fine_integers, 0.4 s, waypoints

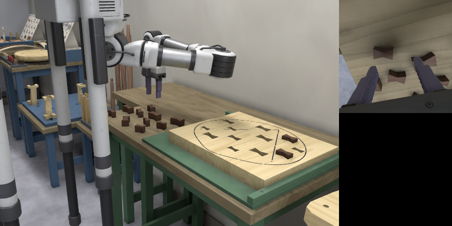R 500 145 91, -1 0 -100, 3 -100 0, 59. Base. Camera -272 -1023 485, 56 76 -33, 81 -59 0
50025,14500,9115,31369,462,-123,5913,0,0,0

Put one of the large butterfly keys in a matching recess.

42998,21555,8031,31336,607,-83,6213,-14,6,-2
